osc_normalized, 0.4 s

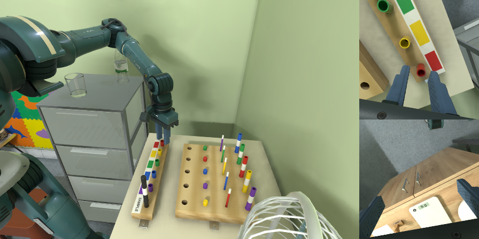R 306 -294 312, 0 0 -100, 0 100 0, 110. L 299 414 25, 1 0 -100, -92 40 -1, 30. Base. Camera 568 -106 483, -31 78 -54, 93 38 2

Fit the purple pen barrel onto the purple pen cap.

[0.000, 0.000, 0.000, 0.000, 0.000, 0.000, -1.00, 0.375, -0.176, 0.278, 0.000, 0.000, 0.000, 0.46, 0.000, 0.000, 0.000]
